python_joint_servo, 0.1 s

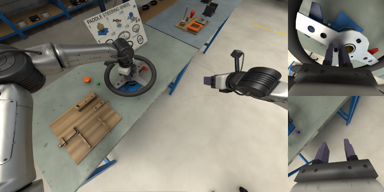R joints 99 74 -96 126 -115 61 47, 507 -330 183, 63 13 -76, 20 -98 0, 44. L joints 104 21 -113 85 -74 74 131, 580 88 116, 0 0 -100, 95 -31 0, 19. Torso joints 293. Base. Head 0 63. Camera 223 0 564, 45 0 -89, 0 -100 0
right.servo_j([1.721, 1.300, -1.672, 2.197, -2.006, 1.059, 0.817])
right.gripper.move(0.044)
left.servo_j([1.821, 0.366, -1.973, 1.481, -1.300, 1.293, 2.283])
left.gripper.move(0.019)
torso.move(0.293)
base.move(0.000, 0.000, 0.000)
head.move(-0.001, 1.099)

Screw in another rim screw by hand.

right.servo_j([1.719, 1.300, -1.674, 2.198, -2.009, 1.057, 0.819])
left.servo_j([1.847, 0.356, -2.016, 1.481, -1.267, 1.264, 2.771])
left.gripper.move(0.000)
torso.move(0.294)
